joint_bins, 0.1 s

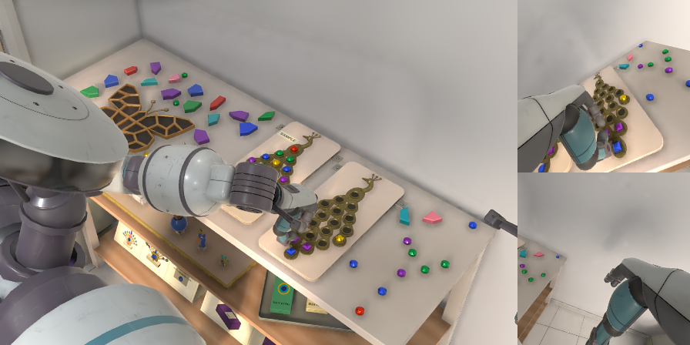R joints -22 112 44 113 73 -52 51, 719 -381 264, 0 0 -100, 100 0 0, 119, tips 21 -14 152, 30 130 154, 6 130 155. L joints 62 38 -54 125 17 -98 71, 627 106 34, 0 0 -100, -98 -22 0, 3, tips 24 -41 133, 27 -71 135, 9 -56 79. Torso joints 447. Base. Camera 2 -543 1083, 45 56 -69, 77 -64 -1

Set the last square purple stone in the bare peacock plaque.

128 128 128 128 128 128 128 255 128 128 128 128 128 128 128 128 128 129 120 126 127 125 121 131 22 128 131 128 128 124 128 128 129 132 128 128 128 128
